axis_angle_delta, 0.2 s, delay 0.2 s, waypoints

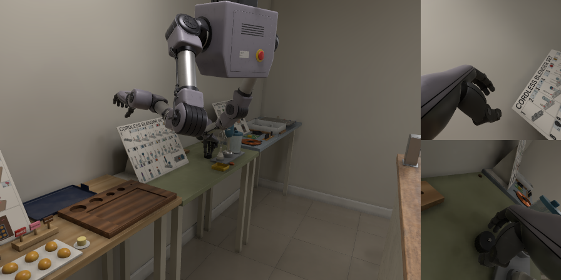R 504 -336 813, 0 0 -100, 46 -89 0, 59, tips 15 10 124, 24 84 126, 5 84 126, -11 40 66, -27 38 60. L 370 281 1144, 67 -2 -74, -72 22 -66, 40, tips 15 -19 124, 23 -74 125, 5 -75 125, -13 -75 122, -34 -75 109. Base. Camera -904 909 1393, 72 -64 -26, -65 -75 6

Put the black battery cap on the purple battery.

right position: 0.0 0.1 -0.9; rotation: 0.17 -0.98 0.00 0.2; gripper: 4.3; thumb: 0.0 0.8 0.0; index: 0.0 -0.8 0.0; middle: 0.0 -1.0 0.0; ring: 0.0 0.0 0.0; little: 0.0 0.0 0.0
left position: 0.0 0.0 0.0; rotation: 0.16 0.64 0.75 0.3; gripper: 4.0; thumb: 0.0 0.0 0.0; index: 0.0 0.0 0.0; middle: 0.0 0.1 0.0; ring: 0.0 0.0 0.0; little: 0.0 0.0 0.0
base: 0.0 0.0 0.0
